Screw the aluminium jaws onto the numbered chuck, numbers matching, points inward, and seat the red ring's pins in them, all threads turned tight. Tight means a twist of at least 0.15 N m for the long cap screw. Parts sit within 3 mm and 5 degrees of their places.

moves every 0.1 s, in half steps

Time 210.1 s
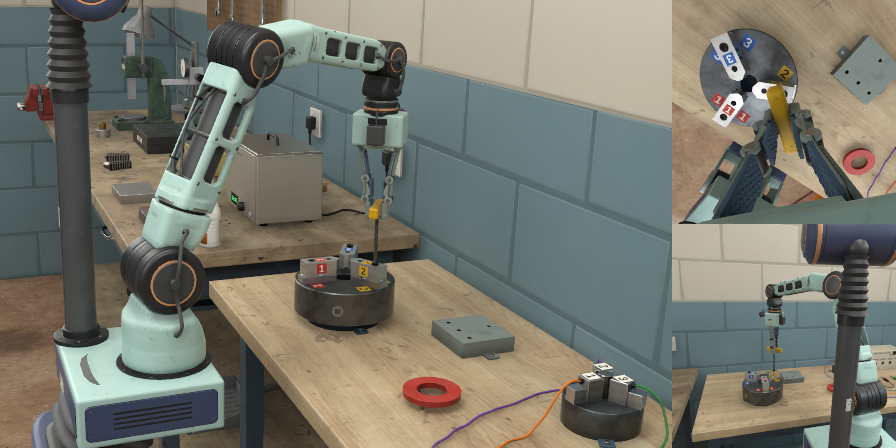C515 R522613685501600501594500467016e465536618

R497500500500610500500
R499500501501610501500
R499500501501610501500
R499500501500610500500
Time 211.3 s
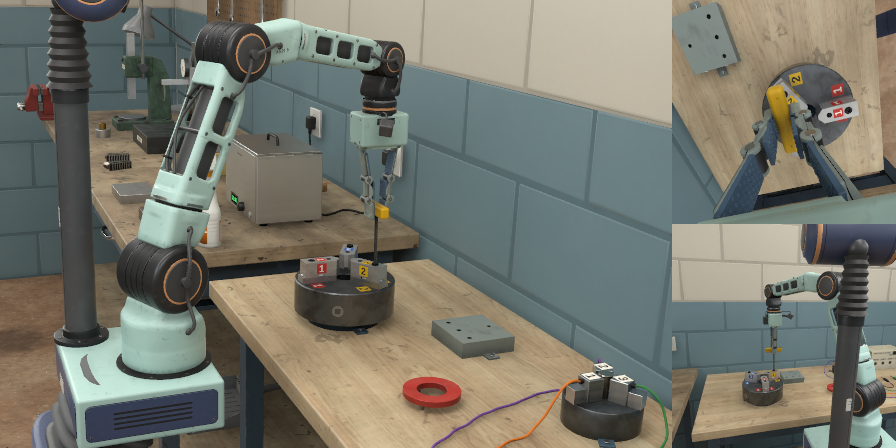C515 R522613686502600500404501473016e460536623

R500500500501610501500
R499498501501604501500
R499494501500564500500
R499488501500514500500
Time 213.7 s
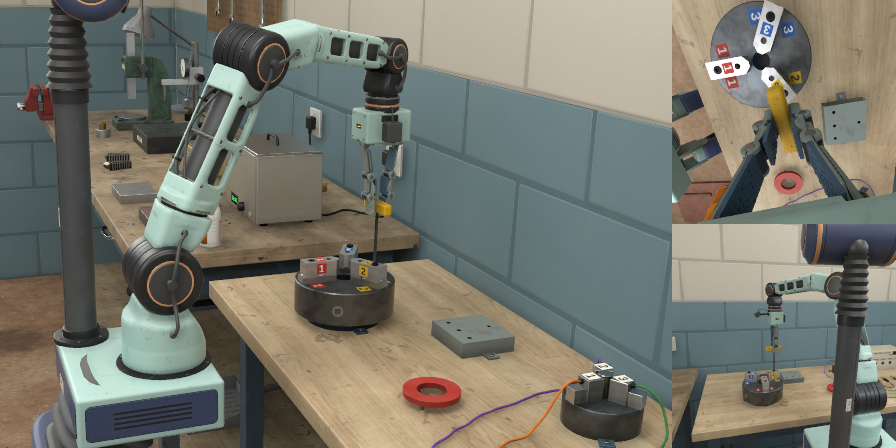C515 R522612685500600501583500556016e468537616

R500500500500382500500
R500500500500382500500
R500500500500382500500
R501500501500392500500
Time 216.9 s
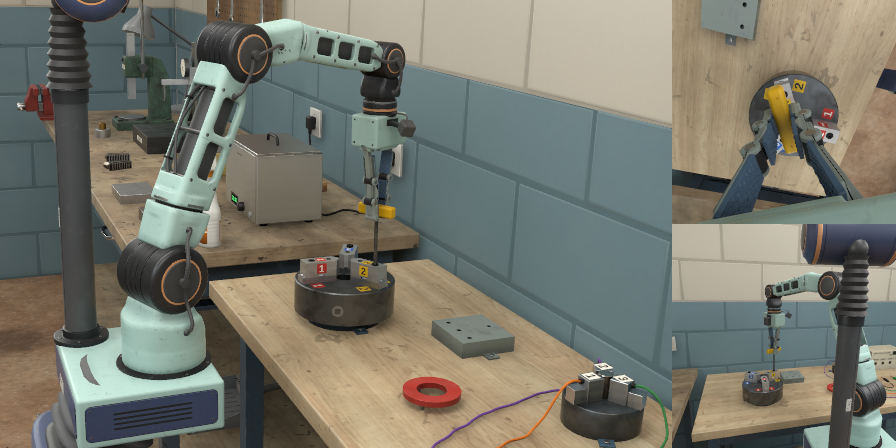C515 R522614686501600500429501430016e461536622

R499500501500608500500
R499500501500608500500
R499500501500608500500
R500500500501608501500
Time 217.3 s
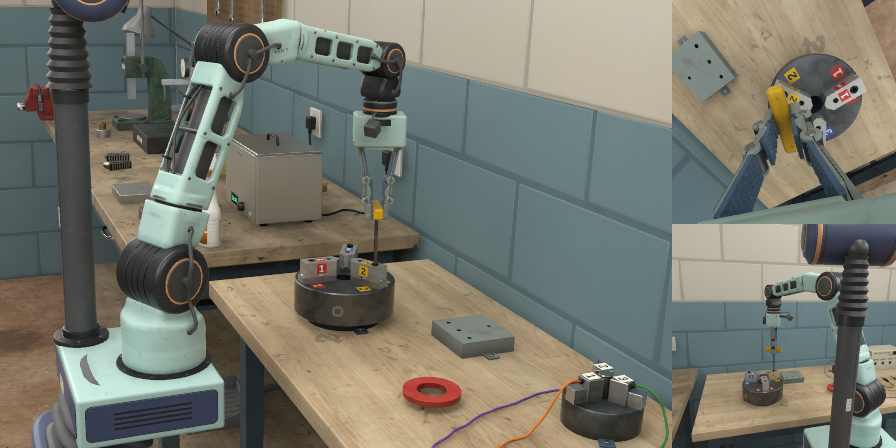C515 R522614686501600500400501504016e460536624

R499498501501600501500
R499492501500564500500
R499486501500514500500
R499490499501454501500
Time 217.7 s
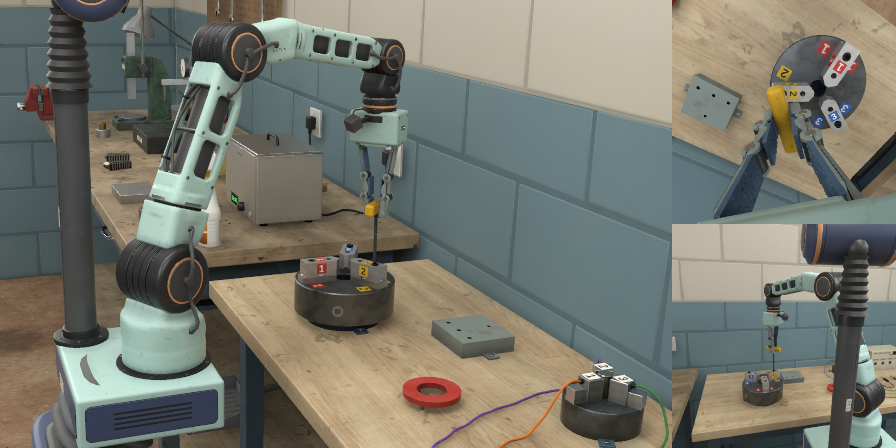C515 R522612686501600500406501534016e459536625

R500496497500406503500
R500500500500386500500
R500500500500386500500
R500500497500384500500
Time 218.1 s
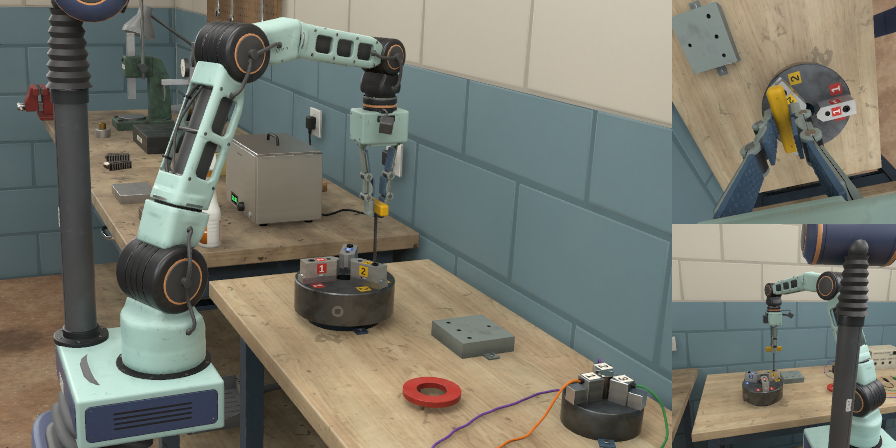C515 R522612686501600500412501452016e460536623

R500500500500382500500
R500500500500384500500
R500500500500382500500
R501500499501384501500
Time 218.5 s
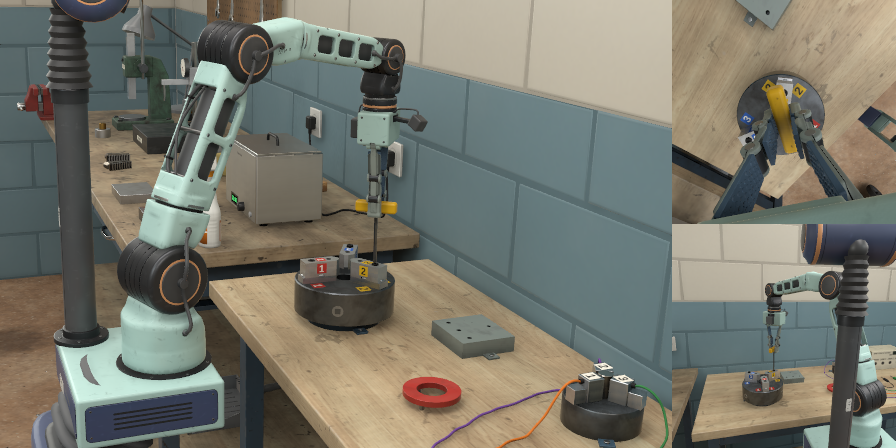C515 R522612686501600501482501402016e461536621

R500498497500384500500
R501500499500384500500
R500500500500382500500
R500500500499384501500
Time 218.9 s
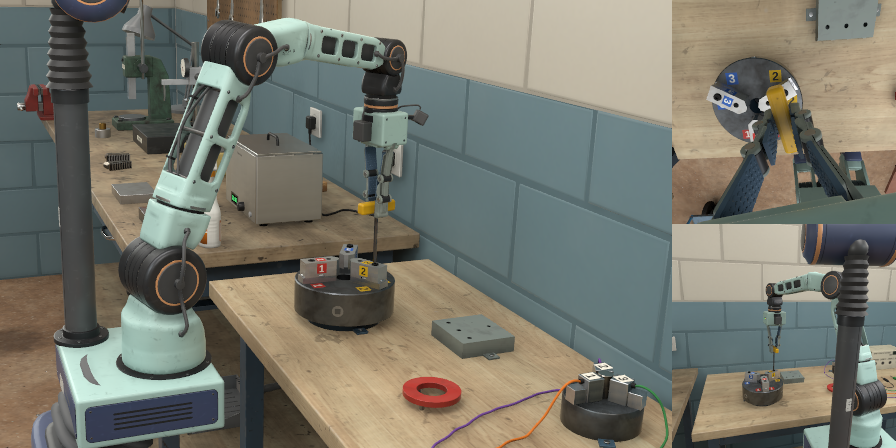C515 R522612685500600501565501424016e463536619

R500498500500382500500
R501500499500382500500e515502487
R501500499500382500500
R503500500500382500500
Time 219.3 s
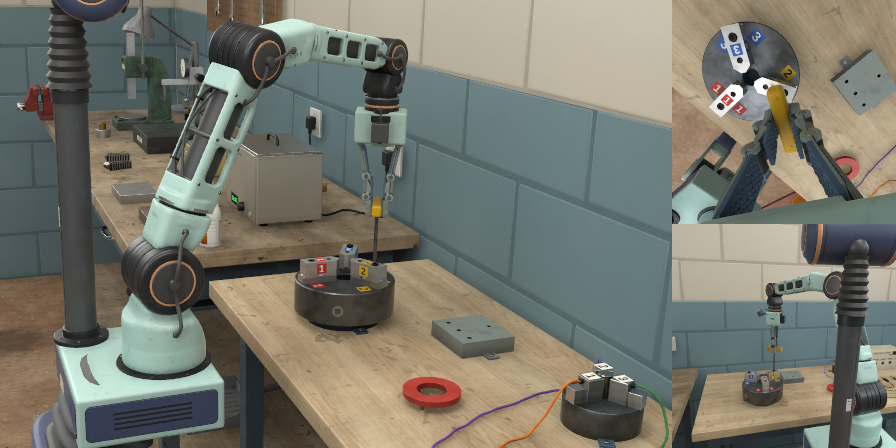C515 R522612685500600501600500503016e466536617

R501500501500382500500
R500500500500382500500
R500500500500382500500
R500500500500382500500
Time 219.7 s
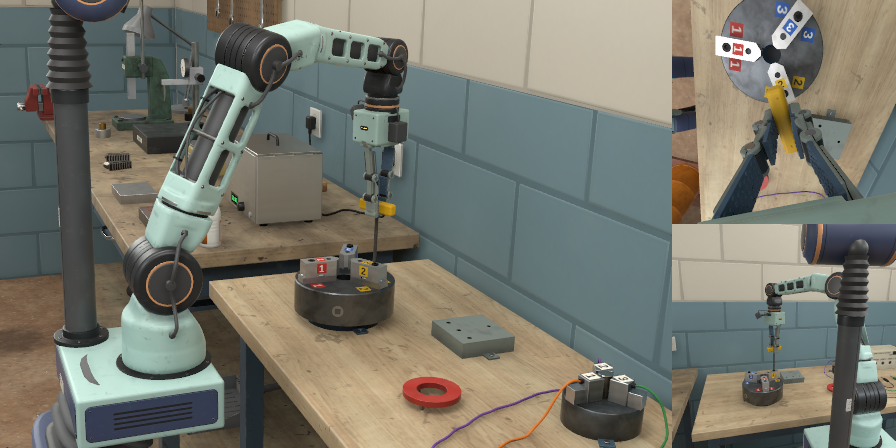C515 R522612685500600500559500580016e469537616

R500500500500384500500
R500500500500384500500
R500500500500390500500
R499502501500434500500
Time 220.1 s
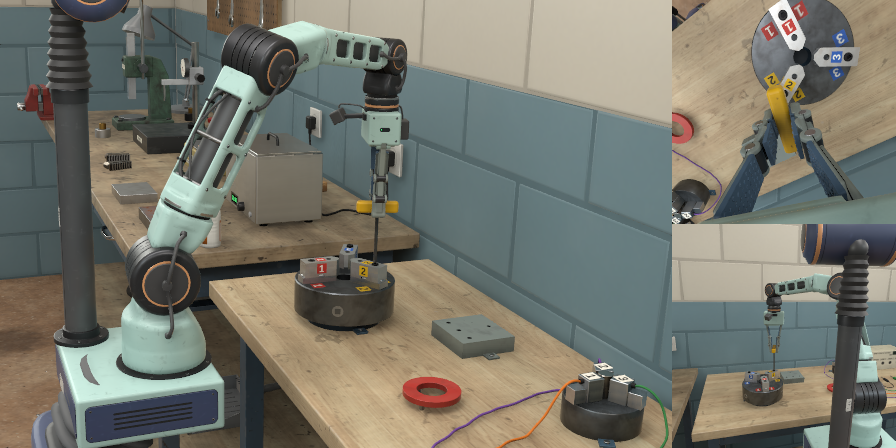C515 R522612686500600500482500598016e471538614

R500506500500476500500
R499508501
R500508500
hold
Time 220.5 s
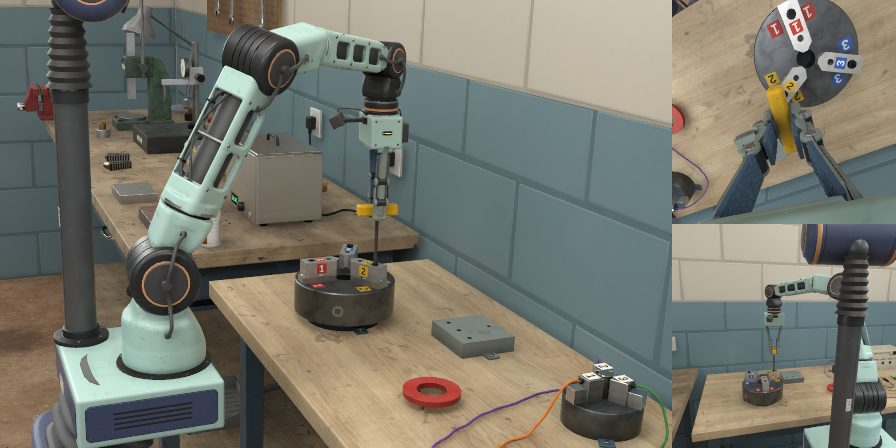C515 R522614686501600500478500598016e472538614

hold
hold
R500500500499546501500
R500500500499592501500
R499500499500606500500
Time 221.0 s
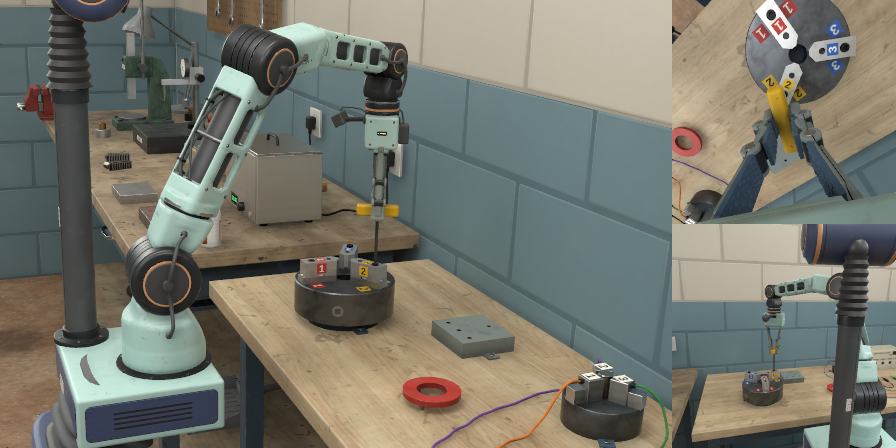C515 R522614686500600500512500599016e471538615

R499500499500606500500
R497500500500606500500
R499500501499608501500
R497500500499608501500
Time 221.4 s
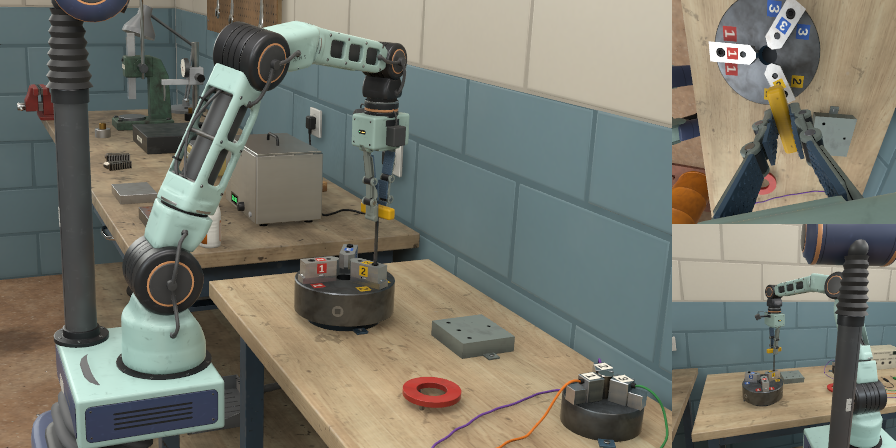C515 R522614685500600500581499559016e468537616

R499500499501608501500
R499500499501608501500
R497500500499608501500
R499500501499608501500
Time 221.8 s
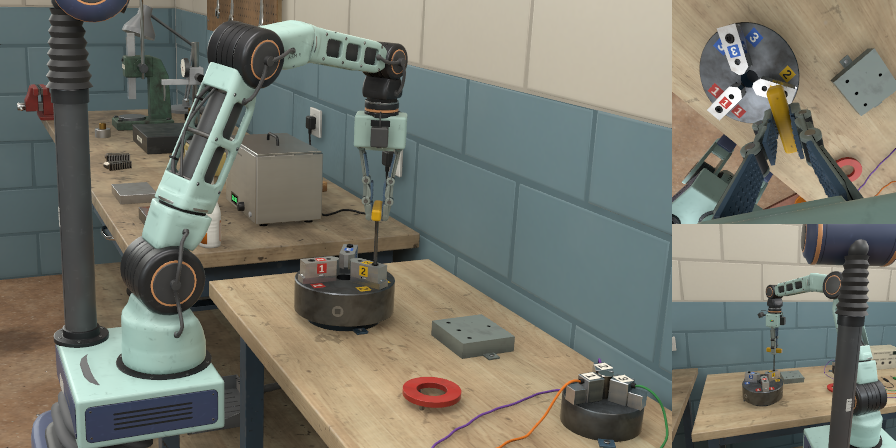C515 R522614685500600501598500480016e465536618

R497500500500608500500
R497500500501610501500
R497500500501608501500
R499500501499606501500
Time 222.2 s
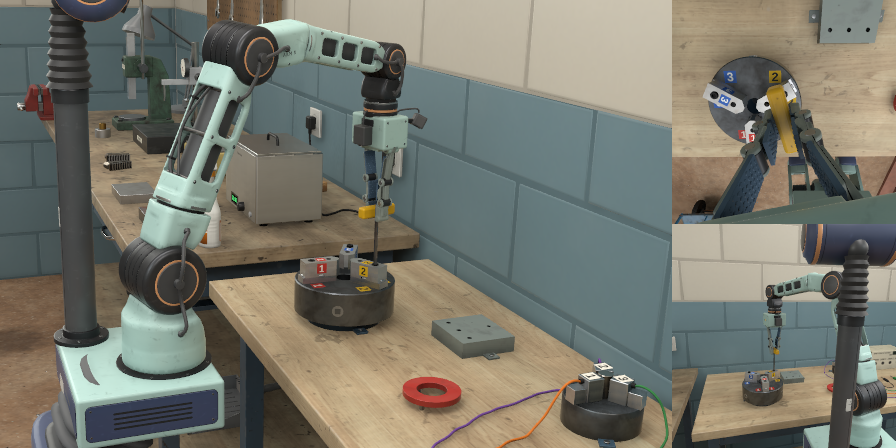C515 R522614685501600501552500415016e463536619

R499500501499608501500
R499500501501608501500
R497500500501608501500
R499500501500608500500
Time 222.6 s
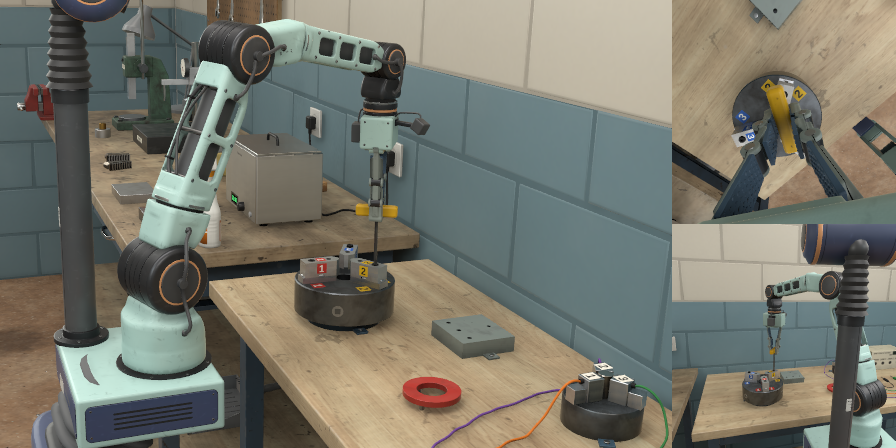C515 R522614685501600501473501404017e462536621

R499500501500608500500
R499500501501608501500
R499500501501608501500
R499500501500608500500
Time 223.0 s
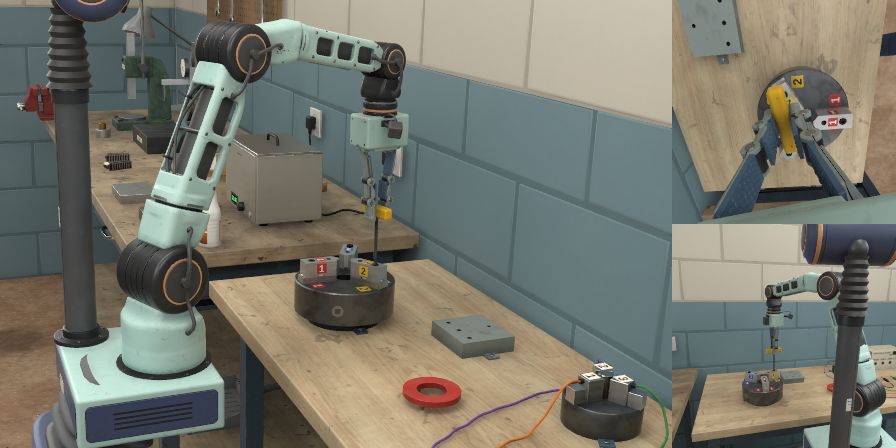C515 R522614686501600500411501455016e460536623

R499500501500608500500
R500500500501608501500
R500498500501600501500
R499492501500562500500
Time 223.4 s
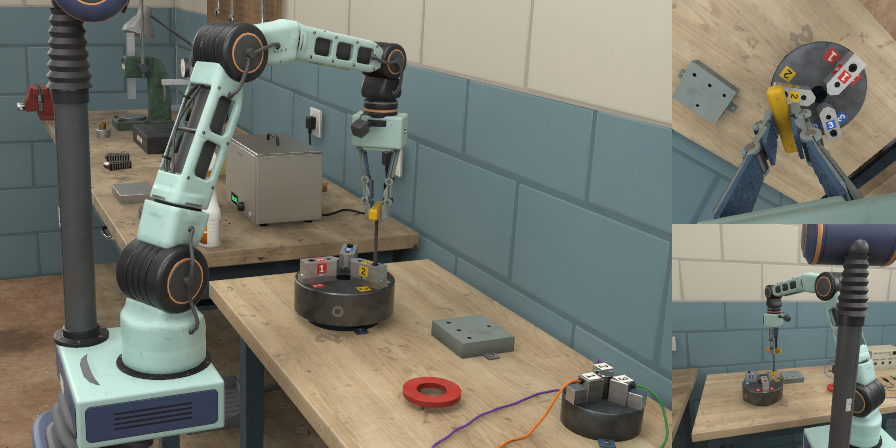C515 R522614686501600500406501533016e459536625

R499488501500514500500
R497490500501454501500
R500496497501406501500
R501498499500386500500
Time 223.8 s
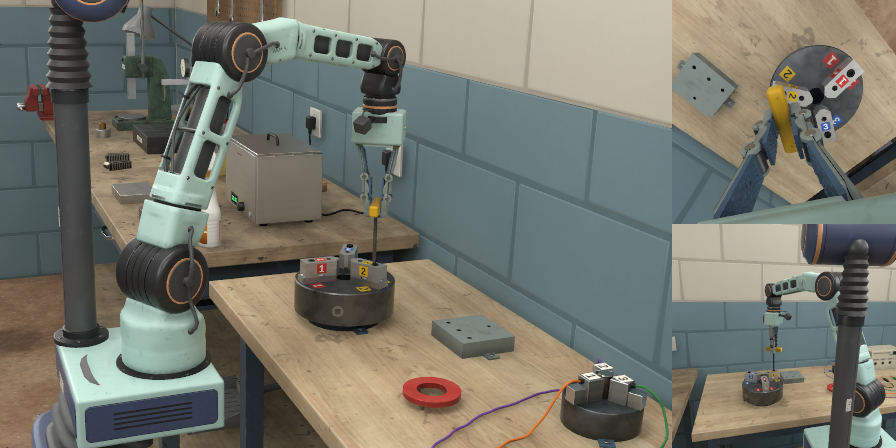C515 R522612686501600500400501506016e459536624

R500500500500384500500
R500500500500384500500
R501500499500384500500
R501500499500382500500
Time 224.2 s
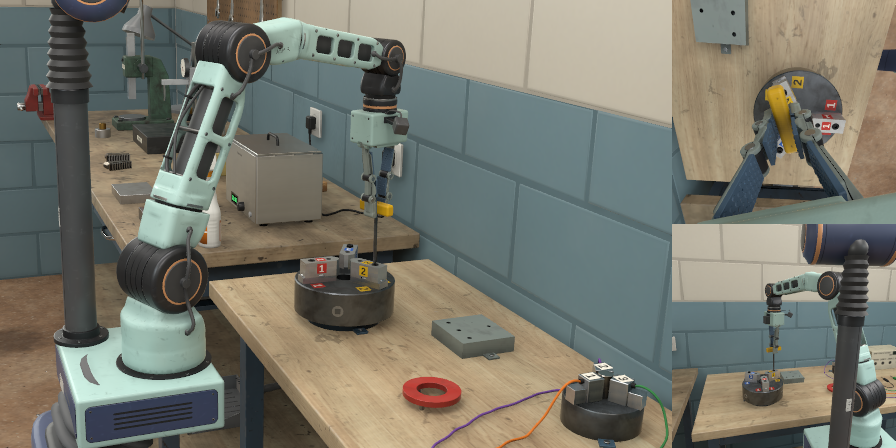C515 R522612686501600501433501426016e461536622

R500500497500384500500
R499500499500382500500
R500498500500382500500
R500500500500384500500
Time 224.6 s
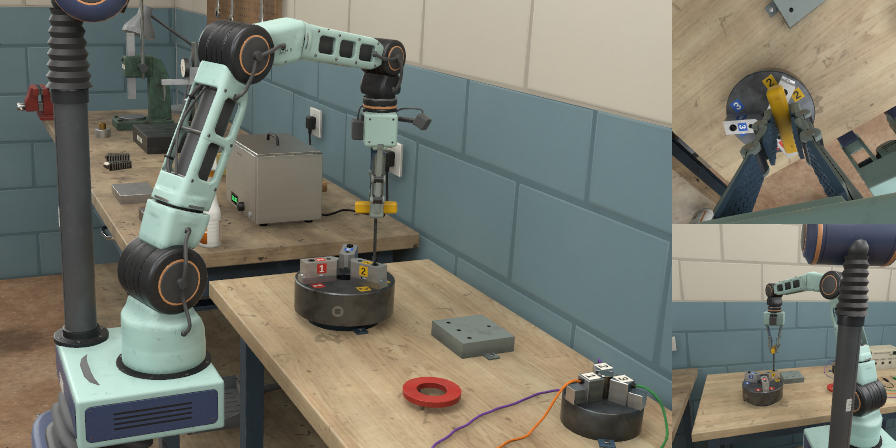C515 R522612685501600501515501401016e462536620

R501500499500382500500
R501500499500384500500
R500500500500382500500
R500500500500382500500e516502488
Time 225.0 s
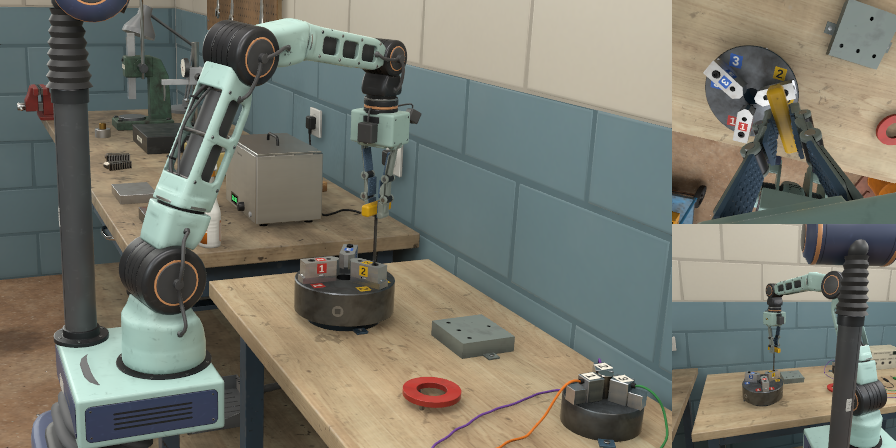C515 R522612685500600501586500450016e464536619

R501498499500382500500
R503498500500382500500
R501500501500384500500
R500502500500384500500
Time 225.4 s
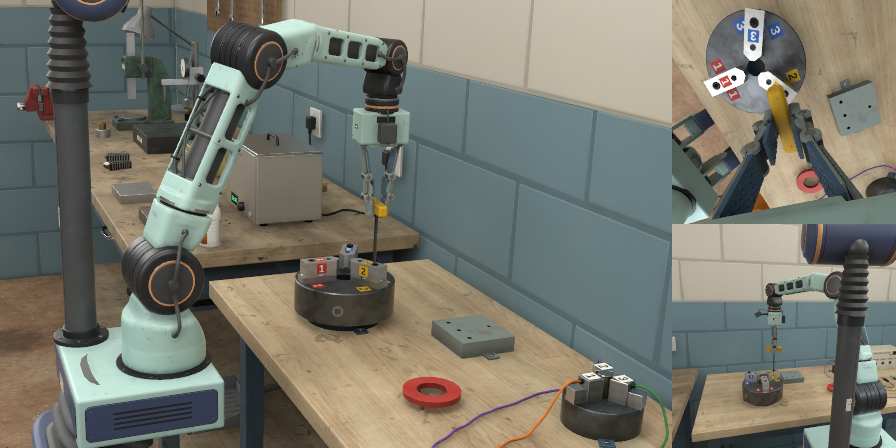C515 R522612685500600501593500536016e467537617

R500500500500382500500
R500500500500382500500
R501500501500384500500
R499500501500382500500
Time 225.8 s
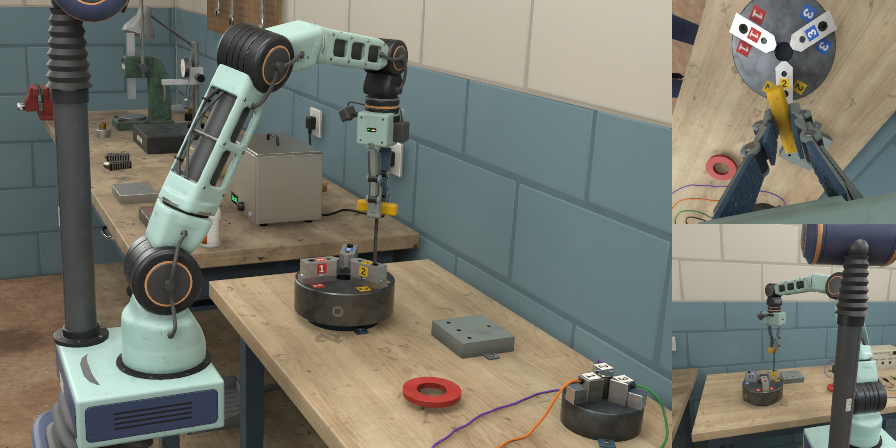C515 R522612686500600500530500595016e470537615

R500500500500392500500
R500502500500432500500
R500506500500478500500
R499508501500496500500
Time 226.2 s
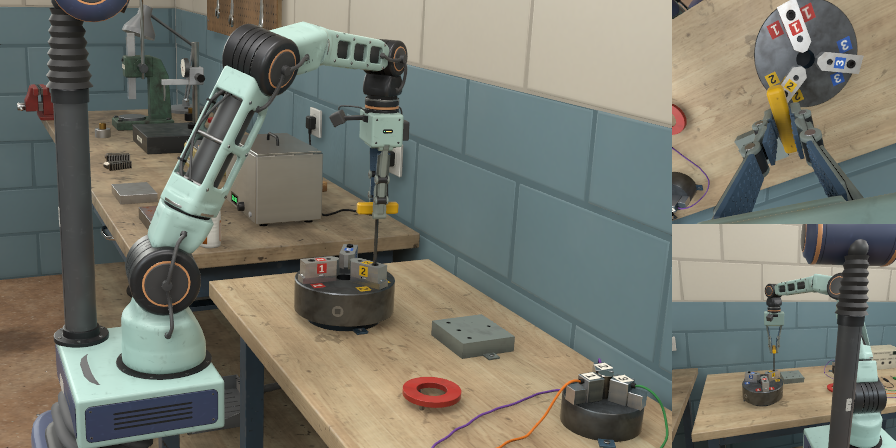C515 R522613686500600500478500598017e472538614

R500508500
hold
hold
hold
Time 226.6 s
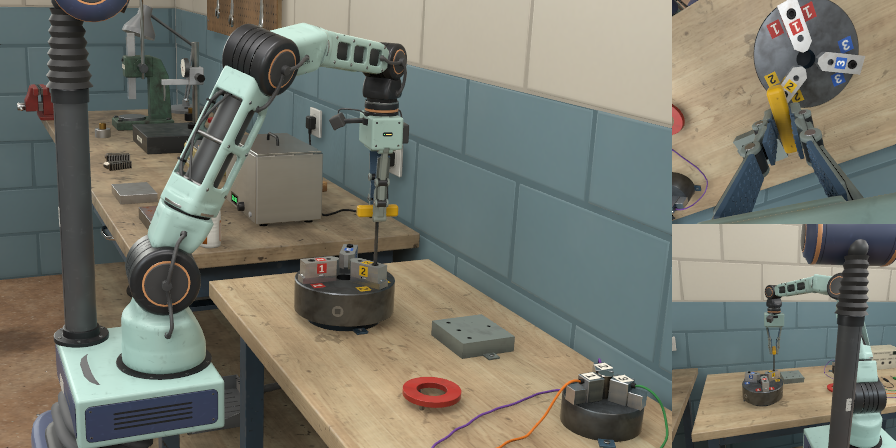C515 R522614686500600500478500597016e472538614

R499500499500546500500
R499500499500592500500
R499500499499606501500
R500500500499606501500
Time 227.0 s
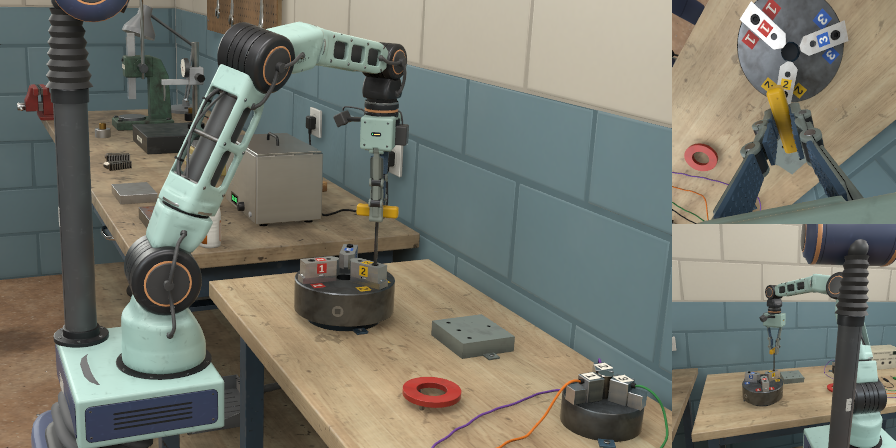C515 R522614685500600500531499595017e470537615

R497500500499608501500
R497500500500608500500
R497500500500606500500
R499500499500606503500
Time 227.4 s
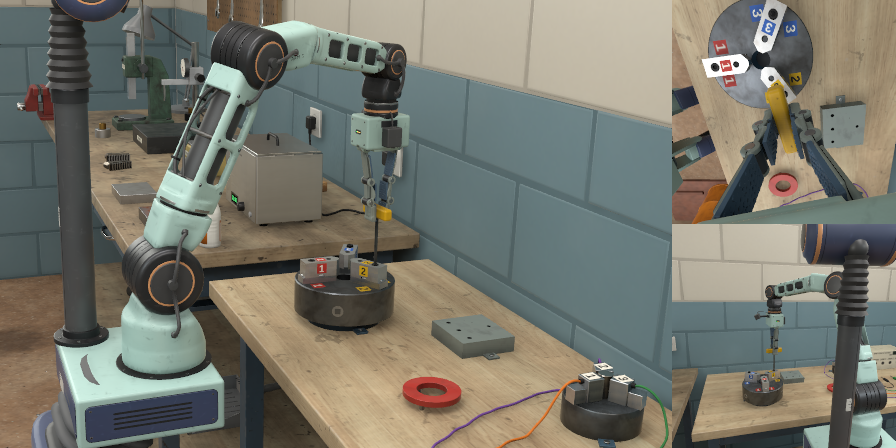C515 R522614685501600501591499541016e467536617

R499500499500608503500
R497500500500608500500
R497500500500606500500
R499500501499608501500
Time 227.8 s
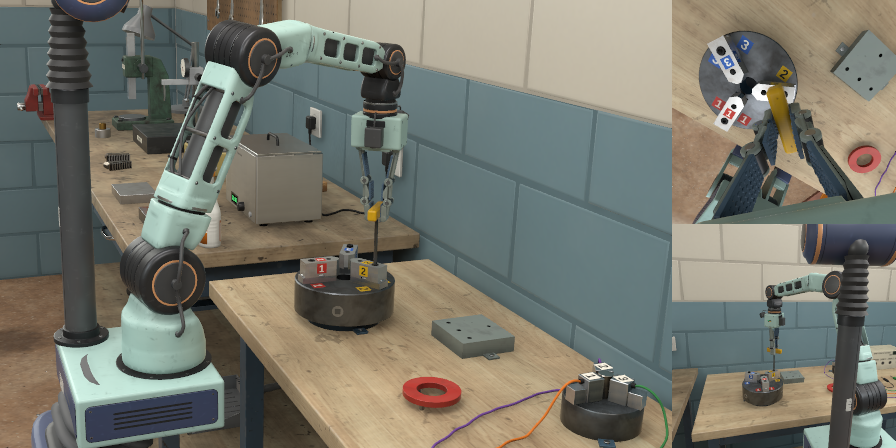C515 R522614685501600501592499462016e464536618

R499500501500610503500
R497500500501608501500
R497500500500606500500
R499500501500606500500
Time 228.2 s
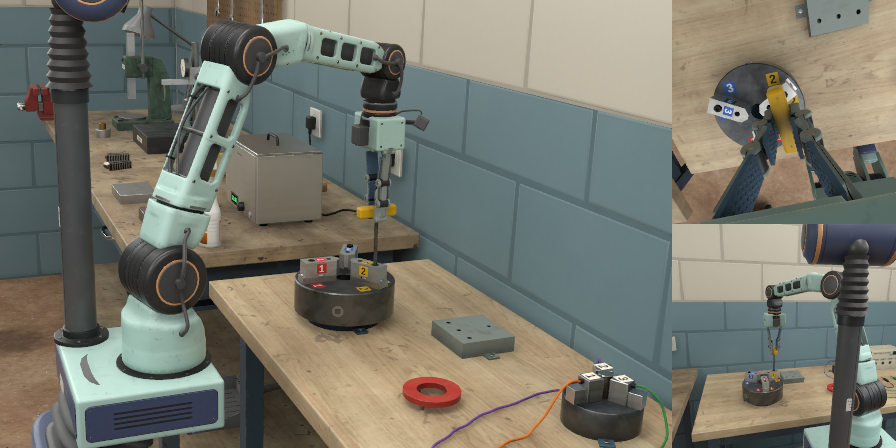C515 R522614685501600501534500406016e463536620

R499500501500608503500
R497500500501606501500
R497500500500594500500
R497500500500576500500
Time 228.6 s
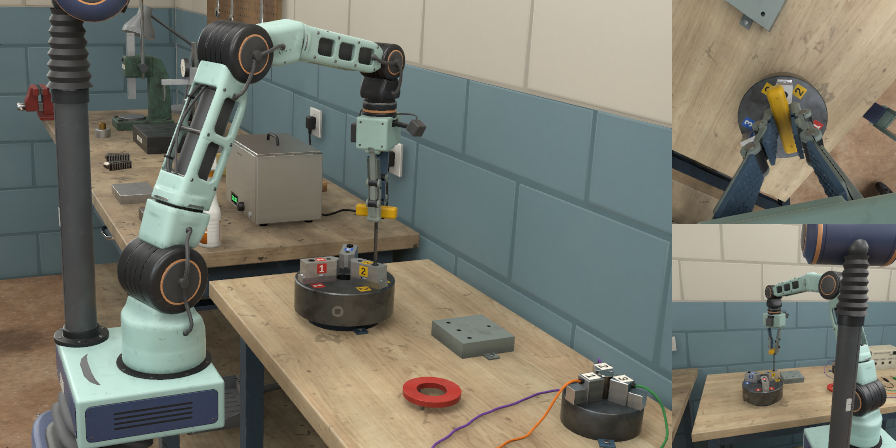C515 R522614685502600500459501409017e461536621

R499500501500554503500
R499500501500534503500
R499500501501526501500
R497500500500524500500
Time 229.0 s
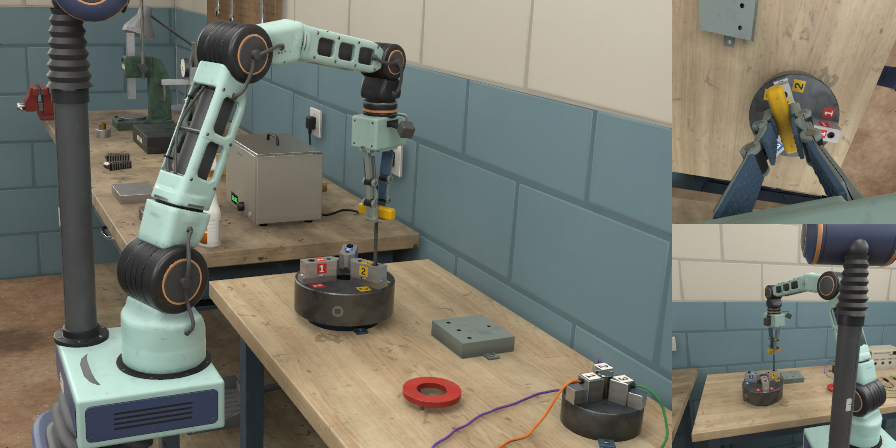C515 R522614685501600500433501426017e461536622

R499500501500518500500
R499500501501512501500
R499500501501510501500
R499500501501510501500
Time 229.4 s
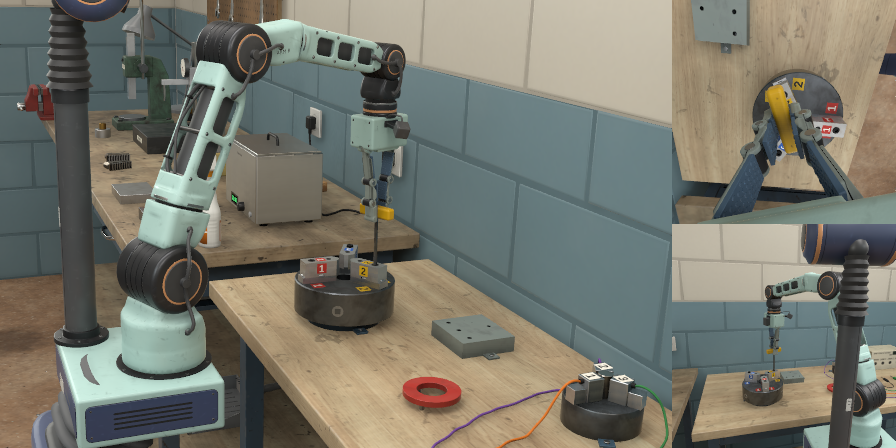C515 R522614686501600500426501433017e461536622

R499500501501510501500
R500500500500498500500
hold
hold
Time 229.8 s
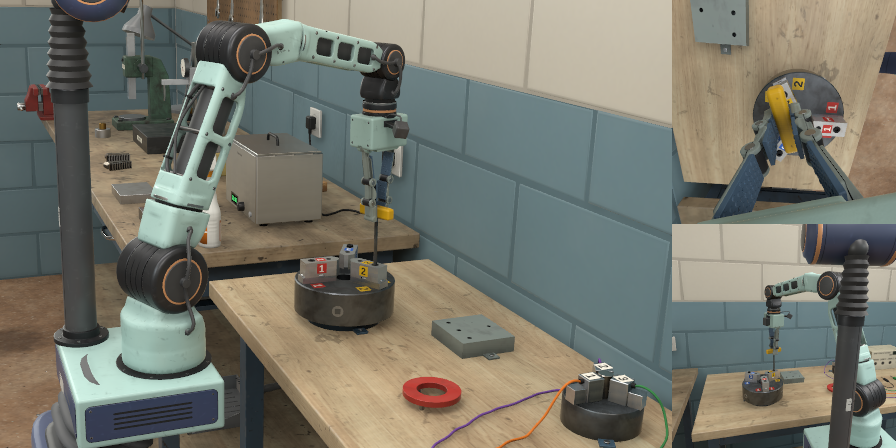C515 R522614686501600500425501433017e461536623

R500500500
hold
R500492500
R500478500
R498470504500482500500
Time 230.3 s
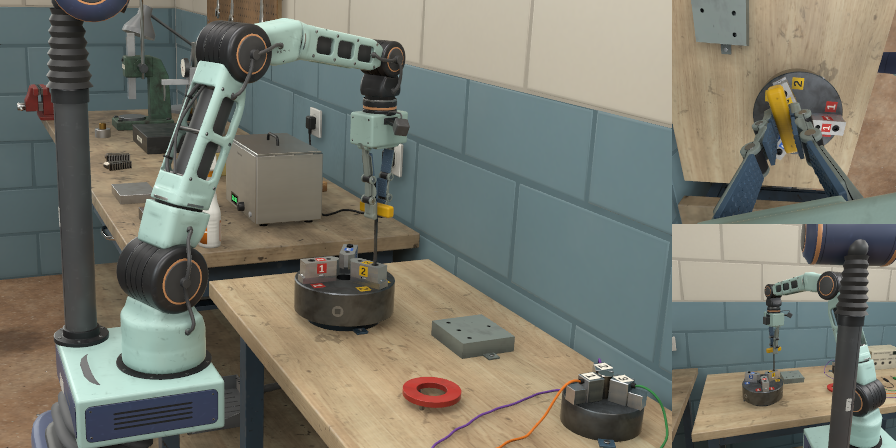C515 R522612686501600500426501433017e460536622

R497472511500450500500
R494482517499424501500
R490492522499406501500
R489500526499394501500
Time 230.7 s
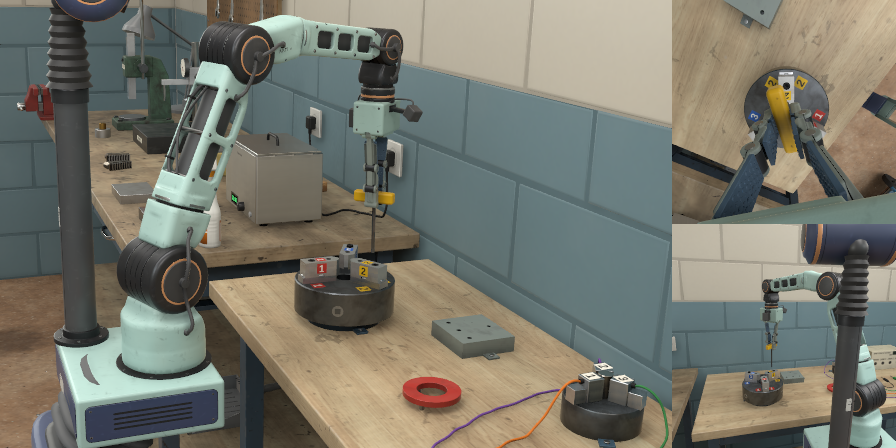C515 R520608689501600500470500405017e462536623

R490502525499392501500
R492500526500392503500
R490498525501392501500
R490500525500392500500
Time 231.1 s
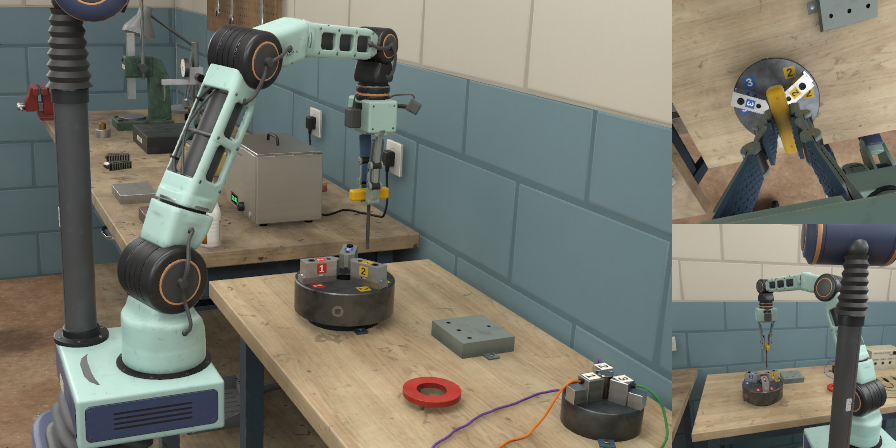C515 R518608695500600500550499413017e465538625

R490500525500392500500
R492502526499392501500
R490502525499394501500
R490500525501392501500
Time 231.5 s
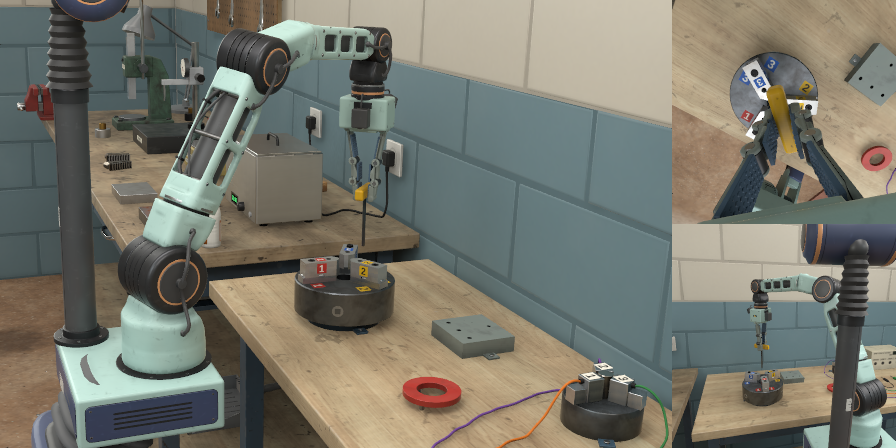C515 R516608700501600499597499477017e468540627

R490498525501390501500
R492500524500392500500
R490502525500394500500
R490500525500392500500
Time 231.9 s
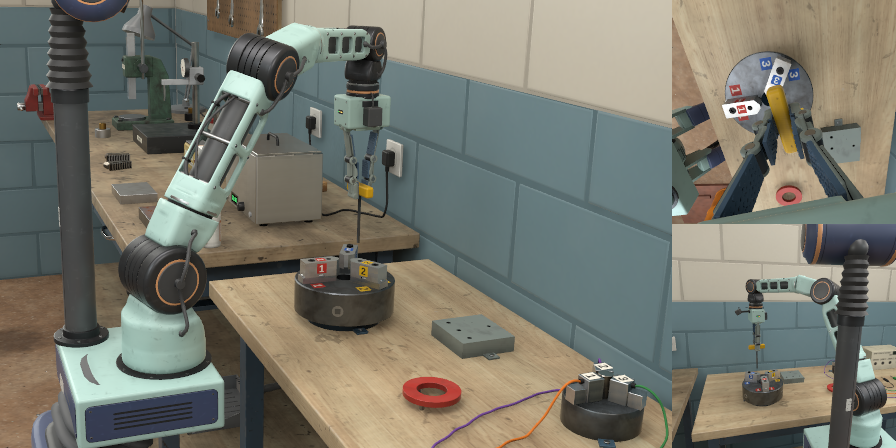C515 R514608706501600500582499557017e472542629

R490500525500392500500
R490500525500392503500
R490500525500392503500
R493504522500404500500
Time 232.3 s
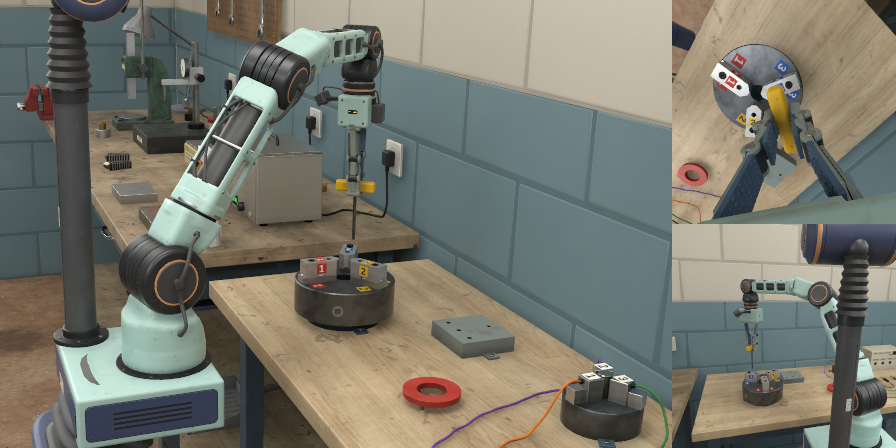C515 R512608712500600500514500599017e477546631

R492510518501422499500
R495508513501448501500
R498504504
R500502500500496500500
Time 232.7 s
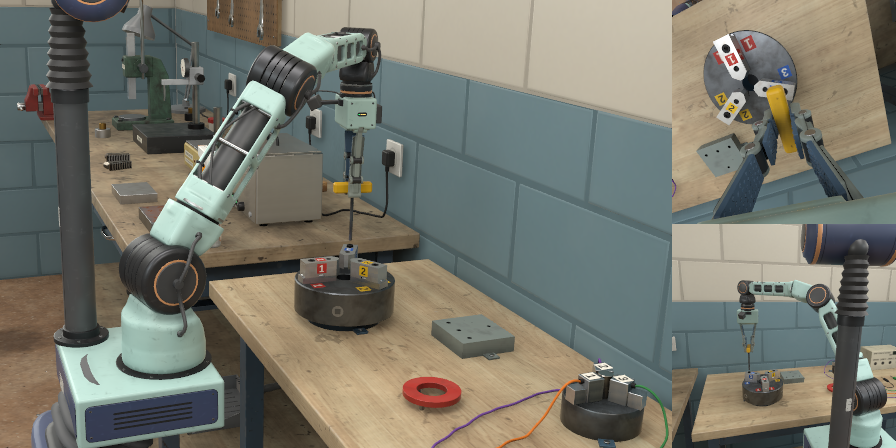C515 R511610714500600500474500597017e479548633

hold
R500498500
R500502500500506500500
R497508500501516499500
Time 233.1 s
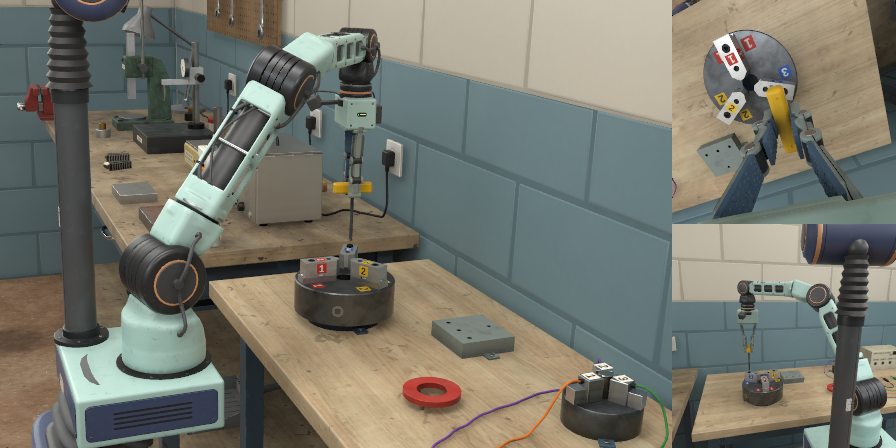C515 R510610714500600500475500597017e479548633

R496512501500518497500
R499512501
R501512501500528500500
R501506499501570501500
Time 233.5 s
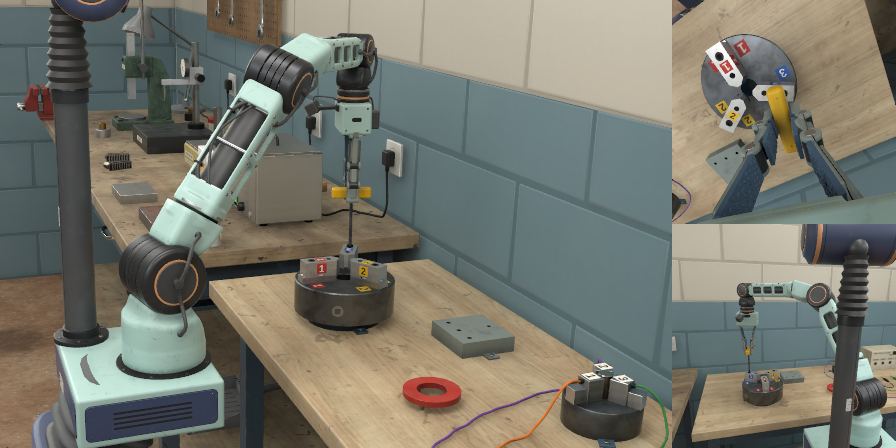C515 R510612714501600500491500600017e478547633

R500502500500600500500
R500500500499610499500
R500500500499612499500
R499500499500612500500
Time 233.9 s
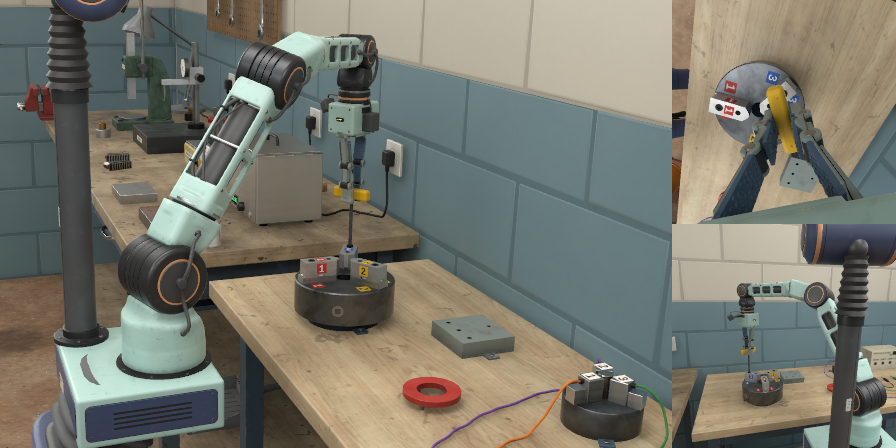C515 R510613714501600500565499576017e474546634

R499500499500612500500
R499500499500612500500
R499500499500610500500
R500500500500612500500
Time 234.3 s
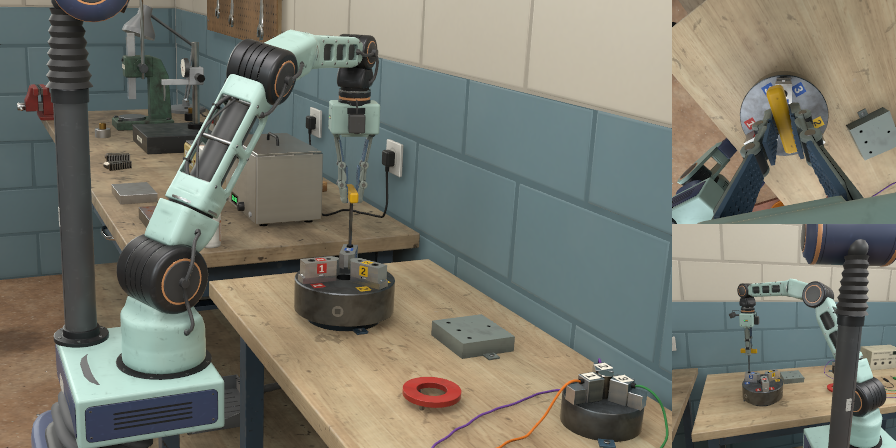C515 R510613714500600500600500501017e470545635

R500500500499612501500
R499500499499610501500
R497500500500610500500
R497500500500612500500
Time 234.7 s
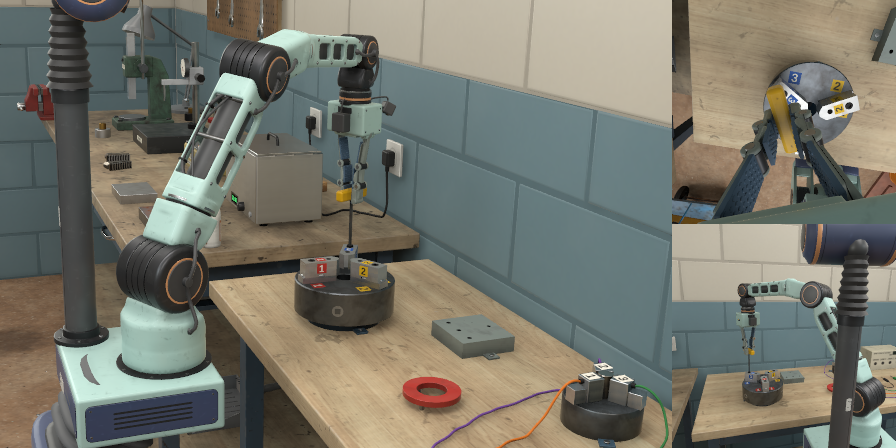C515 R510613714500600501567500426016e467544637

R497500500500612500500
R497500500500612500500
R497500500500612500500
R499500501501612501500
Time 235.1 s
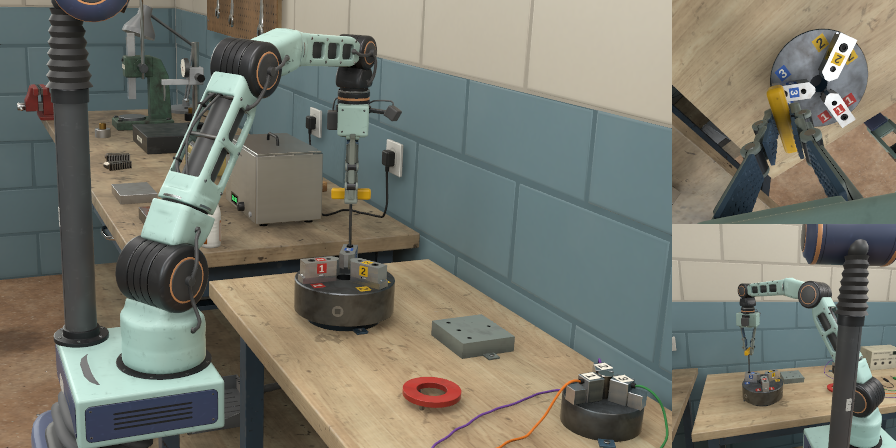C515 R510613714501600501488501401017e464544639

R499500501501612501500
R499500501501612501500
R499500501500610500500
R499500501500612500500
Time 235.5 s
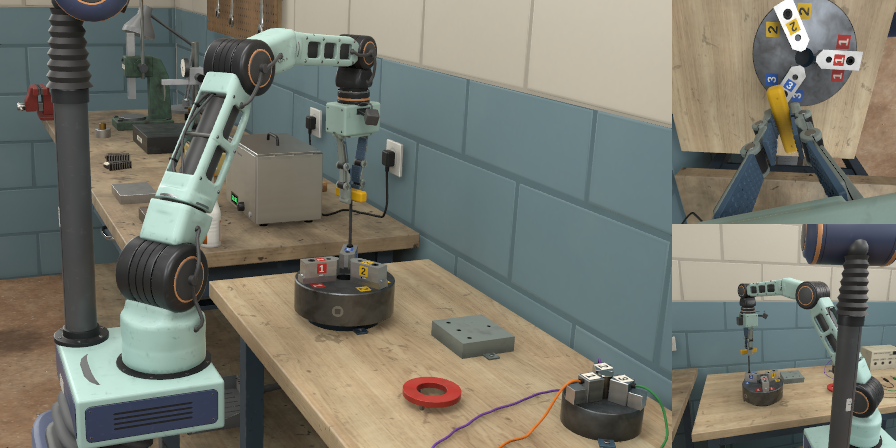C515 R510613714501600501417501444017e461544641

R499500501501610501500
R500500500501612501500
R499496501501586501500
R497490500500542500500
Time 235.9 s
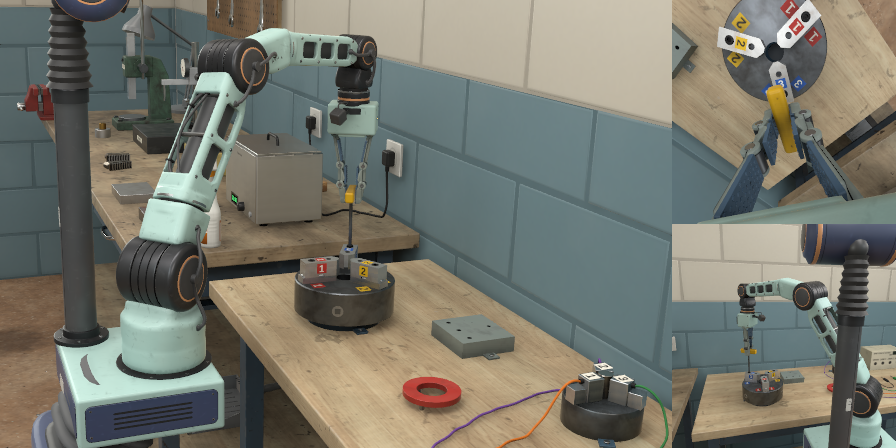C515 R510613714501600501402501518017e458544642

R497486500500482500500
R500490500501426501500
R504498499500394500500
R501500499500384500500
